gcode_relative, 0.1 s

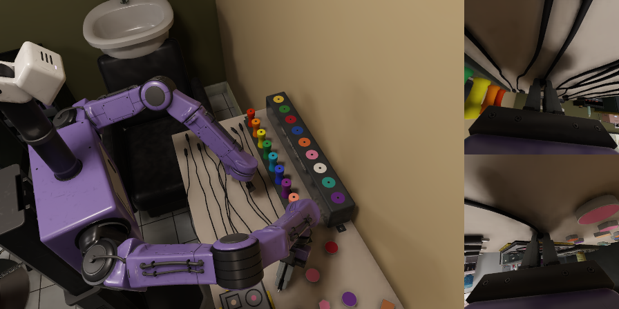R 429 -374 19, -57 -42 -71, 60 -80 0, 11. L 506 88 18, 11 70 -70, -99 15 0, 11. Base. Camera 240 -655 1006, 22 60 -77, 89 -45 -10

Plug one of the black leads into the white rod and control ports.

T1 G91 G1 X0.5 Y0.7 Z11.4 A0.3 B-1.0 C-0.1 S0.0
T2 G91 G1 X0.0 Y-1.2 Z14.1 A-1.1 B-0.8 C0.6 S0.4
